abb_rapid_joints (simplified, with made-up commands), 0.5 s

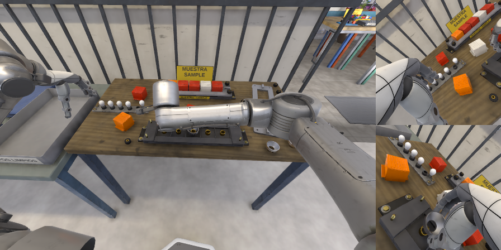R joints 80 13 -80 99 42 -77 79, 575 211 939, 0 -1 -100, 88 47 -1, 45, tips 13 19 134, 26 80 135, 7 79 135, -11 47 60. L joints 8 66 21 135 66 -98 35, 487 468 1068, 0 0 -100, -100 0 0, 104, tips 9 10 133, 25 -112 135, 7 -113 135, -11 -113 131. Torso joints 709. Base. Head 11 46. Camera 134 18 1408, 68 13 -72, 18 -98 0
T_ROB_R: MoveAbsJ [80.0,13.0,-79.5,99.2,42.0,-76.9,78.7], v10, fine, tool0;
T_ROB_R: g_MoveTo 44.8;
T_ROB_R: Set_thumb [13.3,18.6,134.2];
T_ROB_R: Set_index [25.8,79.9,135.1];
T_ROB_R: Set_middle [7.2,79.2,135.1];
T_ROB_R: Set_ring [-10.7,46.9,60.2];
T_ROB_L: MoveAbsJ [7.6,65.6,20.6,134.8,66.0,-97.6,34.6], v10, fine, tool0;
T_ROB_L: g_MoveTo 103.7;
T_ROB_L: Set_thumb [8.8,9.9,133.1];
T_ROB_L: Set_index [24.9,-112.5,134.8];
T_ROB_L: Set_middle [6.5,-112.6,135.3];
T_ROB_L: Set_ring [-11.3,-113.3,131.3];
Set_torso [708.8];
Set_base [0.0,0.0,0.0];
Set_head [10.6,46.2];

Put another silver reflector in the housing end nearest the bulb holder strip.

T_ROB_R: MoveAbsJ [78.5,12.5,-80.8,98.4,40.2,-76.2,78.9], v40, fine, tool0;
T_ROB_R: g_MoveTo 29.7;
T_ROB_R: Set_thumb [14.2,29.9,132.4];
T_ROB_R: Set_index [25.5,74.9,134.2];
T_ROB_R: Set_middle [7.1,73.5,133.4];
T_ROB_R: Set_ring [-10.7,46.2,60.6];
Set_base [0.1,-0.1,0.0];
